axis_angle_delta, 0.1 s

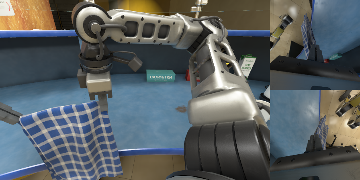R 333 -257 211, 15 -12 -98, -75 63 -19, 4. L 473 -91 211, -12 -50 -86, 74 -62 26, 2. Camera 93 -74 409, 52 -72 -46, -81 -58 0

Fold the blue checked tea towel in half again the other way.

right position: 2.8 -2.4 -0.3; rotation: -0.71 -0.71 0.00 3.0; gripper: 0.6
left position: 2.7 -2.1 -0.4; rotation: -0.43 -0.90 0.10 5.2; gripper: 0.0
